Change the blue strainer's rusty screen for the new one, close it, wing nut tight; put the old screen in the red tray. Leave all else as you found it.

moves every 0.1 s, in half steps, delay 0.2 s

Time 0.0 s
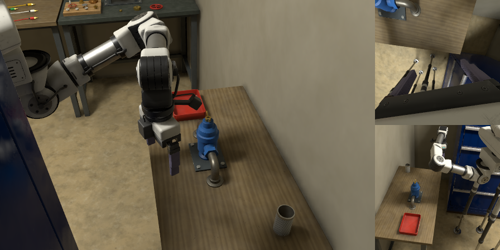C539 R485647396500600500551500414110e472605484

hold
B504497500
B514489500
B524481500
B529477500
B526479500
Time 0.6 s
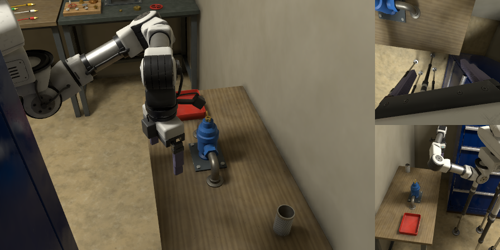C539 R492647395501600500551499414110e478605483

B515487500
hold
hold
hold
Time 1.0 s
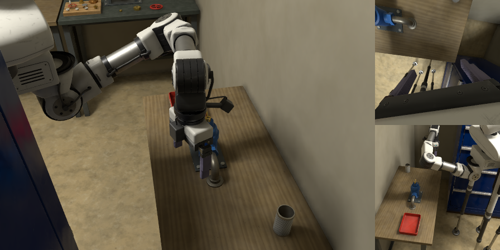C539 R502648394500600500551500414110e488605482

hold
hold
hold
R501500504500498500460
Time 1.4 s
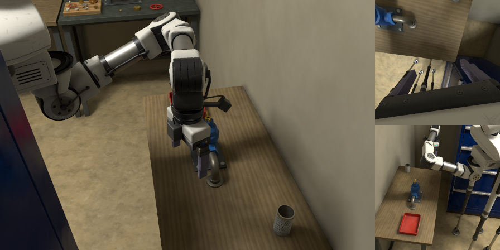C539 R501647394500600500551500414110e488605482

R505502519500490500460
R508502539500480500460
R512502565500474500460
R518504586500474500460
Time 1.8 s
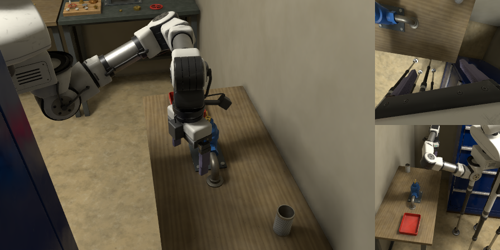C539 R502648397500600500556500417099e487605484

R521506596500474500473
R522506600500474500500
R522506600500474500500
R522506600502474502500
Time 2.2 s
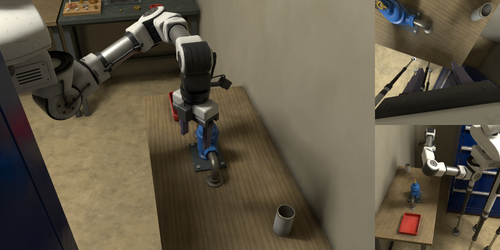C539 R506649415500600499571499430061e479607498

R524506601502476502500
R524506601500476500500
R522506600500474500500e436492545
R522506598502474500500e435474535
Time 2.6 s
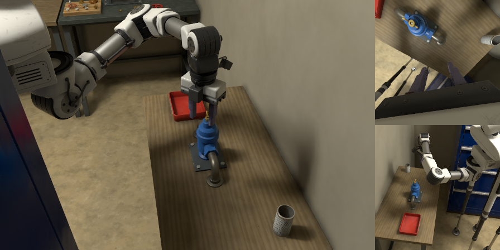C539 R512650437500600500583500445051e467610512

R521504590502474500500
R517504578500474500500
R513504557500474500500
R508502537502476500500
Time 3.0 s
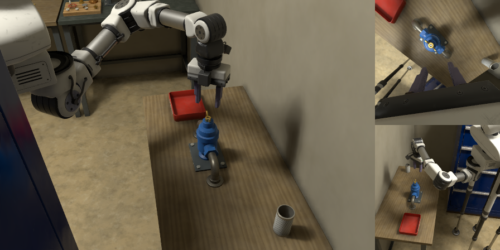C539 R516651458500600500593500462051e454608520

R505500517502486500500
hold
hold
hold
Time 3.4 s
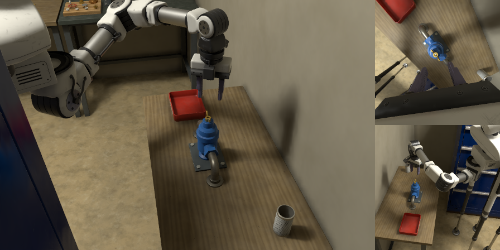C539 R518651465500600500597500476051e449608522

hold
R520506509
R541510518
R552512520
R549516516
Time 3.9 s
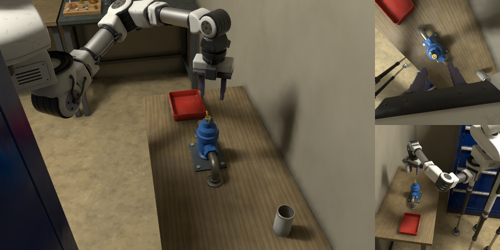C539 R521652466500600500597500475051e450609522

R530534509
R509554505
R500562502
R500562500
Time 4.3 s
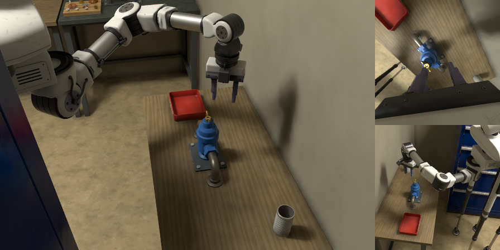C539 R529658469500600500597500475051e456611520

R500554500
R500540500
R500526500
R500514500
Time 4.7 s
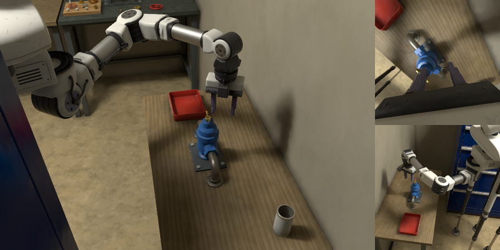C539 R529672469500600500597500475051e456619522

R500506500
R500502500
hold
hold
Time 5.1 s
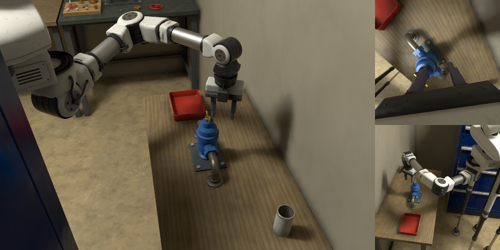C539 R529674469500600500597500475051e456619522

hold
R491498506
R483496511
R482496511
R481498507
R474500502
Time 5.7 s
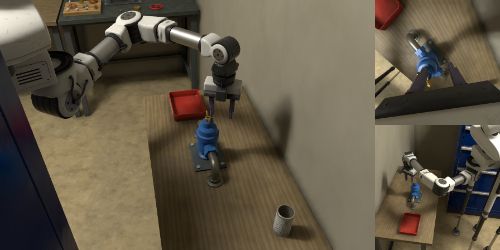C539 R527673470500600500597500475051e454619523

R467500497
R465498483
R470498466
R488500451
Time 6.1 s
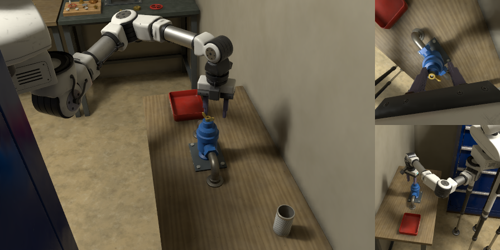C539 R522673471500600500597500475050e449619525

R507500444
R533500456
R553500479498498500500
R556500509
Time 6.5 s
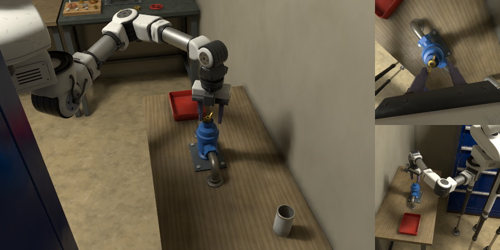C539 R519673462500600500597500475051e453618523

R546500533
R522500551
R497500557
R469500547
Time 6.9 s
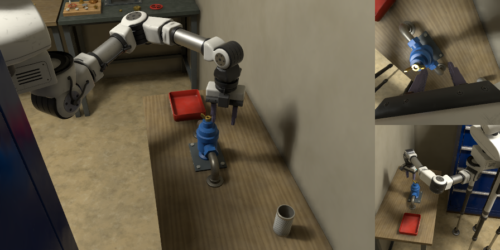C539 R530673462499600499597500476051e460618519

R448500527
R443498497
R449498472
R472500452
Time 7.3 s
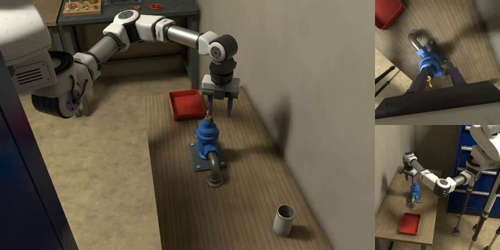C539 R523673471500600499597499476050e449619525

R499500443
R528500449
R548500468
R554500497
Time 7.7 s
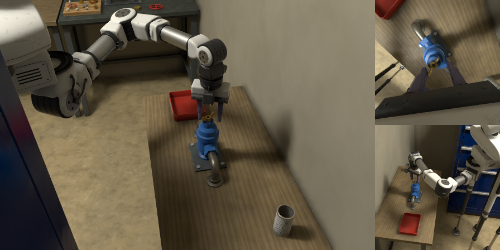C539 R519672461500600500597500476051e454617522

R552498524
R532500548
R505500558
R476500552
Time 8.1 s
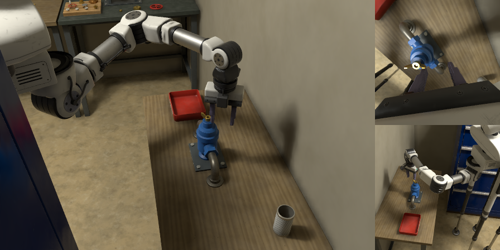C539 R529672461500600500597500476051e460618519

R455500536
R444500507
R447500482
R465498457
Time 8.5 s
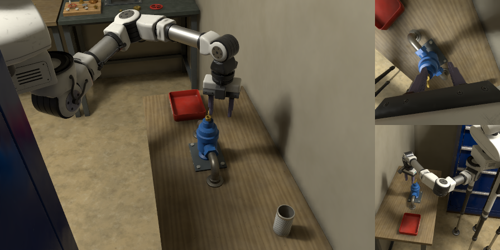C539 R526672471500600499597500476050e452618524

R487498443
R517500445
R542500461
R555500487
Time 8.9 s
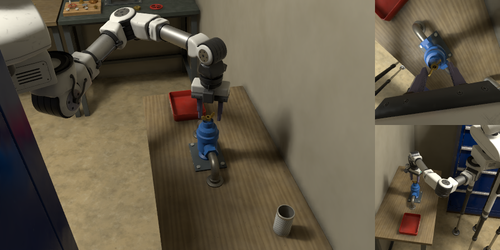C539 R518672464500600500597500476051e450617524

R555500513
R541500540
R517500556
R487500555
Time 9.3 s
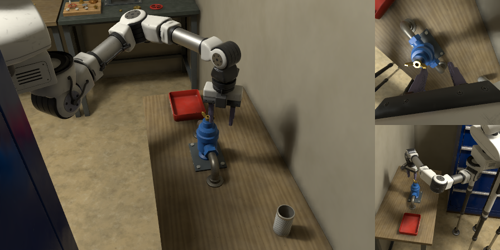C539 R528672460499600500597500476051e459617519

R460500543
R446500517
R444498491
R456498465
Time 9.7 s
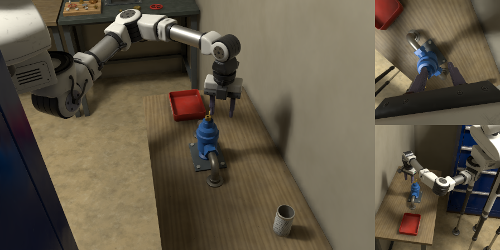C539 R527672471500600499597500476050e453618523

R477500447
R509500444
R535500452
R551500478500500500500
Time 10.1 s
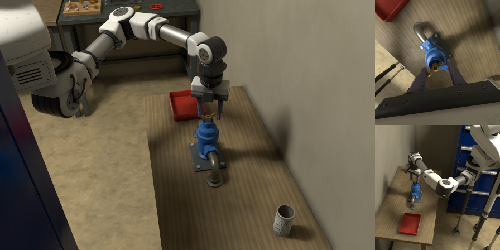C539 R518672465500600500597500476051e449617525

R558498505
R546498533
R527500552
R497500557
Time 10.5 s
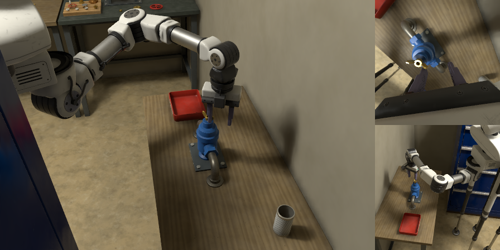C539 R527672460500600500597500476051e459616519

R469500549
R450500526
R443500501
R451500471
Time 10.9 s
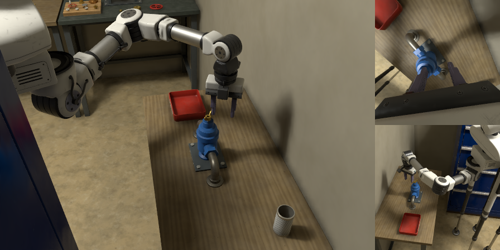C539 R528672470500600500597500476050e453617523

R468500450e508500497
R499498443
R526498447
R548500468
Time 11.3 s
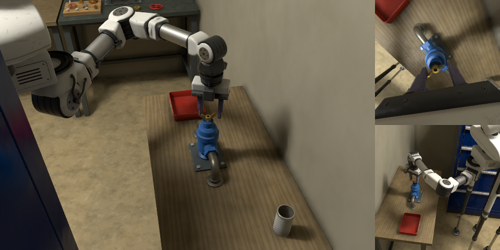C539 R518672466501600500597499476051e449617525

R556500495
R550500524
R534500547
R505500556
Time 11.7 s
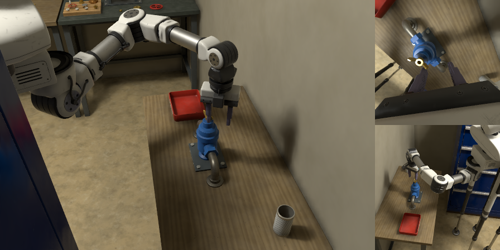C539 R526671459500600500597500476051e459617519

R480500554
R457500535
R443500511
R448500482
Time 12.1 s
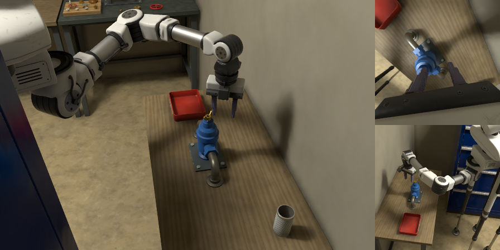C539 R528671471500600500597500476050e452617524

R465498457
R488500451
R509500458
R518500471
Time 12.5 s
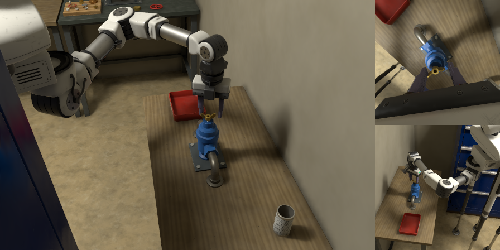C539 R518671467501600500597499476051e449617525

R516502487
R498504512
R481506531500500500487
R477506534
